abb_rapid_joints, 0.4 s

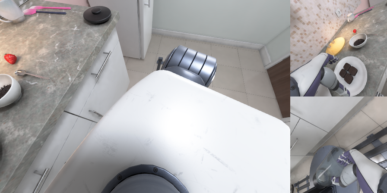R joints 0 50 -102 69 48 41 89, 56 -213 381, -20 93 -31, 75 -6 -66, 48, tips 15 15 125, 21 78 125, 4 78 125, -12 79 122, -27 81 110. L joints 118 76 -77 133 91 -86 49, 411 252 1042, 10 -2 -99, -98 20 -10, 96, tips 15 12 123, 21 -106 124, 4 -106 125, -13 -107 122, -28 -104 102. Torso joints 536. Base. Head -60 66. Camera 80 -52 1224, 20 -35 -91, -87 -50 0
T_ROB_R: MoveAbsJ [0.1,50.2,-102.1,69.1,48.2,40.6,89.3], vmax, fine, tool0;
T_ROB_R: g_MoveTo 48.1;
T_ROB_R: Set_thumb [15.4,15.2,124.6];
T_ROB_R: Set_index [20.6,78.1,125.2];
T_ROB_R: Set_middle [4.2,78.4,125.2];
T_ROB_R: Set_ring [-12.4,78.9,121.7];
T_ROB_R: Set_little [-27.4,80.9,109.6];
T_ROB_L: MoveAbsJ [118.5,75.5,-77.0,133.3,91.4,-85.6,48.8], vmax, fine, tool0;
T_ROB_L: g_MoveTo 96.0;
T_ROB_L: Set_thumb [15.1,12.0,123.1];
T_ROB_L: Set_index [21.1,-105.7,124.2];
T_ROB_L: Set_middle [4.0,-106.2,125.3];
T_ROB_L: Set_ring [-12.5,-106.9,121.5];
T_ROB_L: Set_little [-28.1,-104.4,102.2];
Set_torso [536.1];
Set_base [0.0,0.0,0.0];
Set_head [-60.0,65.9];

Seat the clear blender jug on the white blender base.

T_ROB_R: MoveAbsJ [-2.3,48.5,-100.0,70.4,50.1,38.5,85.2], vmax, fine, tool0;
T_ROB_R: g_MoveTo 28.4;
T_ROB_R: Set_thumb [15.5,31.7,122.1];
T_ROB_R: Set_index [20.6,68.4,124.2];
T_ROB_R: Set_middle [4.2,71.6,124.1];
T_ROB_R: Set_ring [-12.4,73.9,121.7];
T_ROB_R: Set_little [-27.4,75.3,109.6];
T_ROB_L: MoveAbsJ [118.4,75.5,-77.0,133.3,91.4,-85.6,48.8], vmax, fine, tool0;
Set_base [0.0,-0.1,0.0];
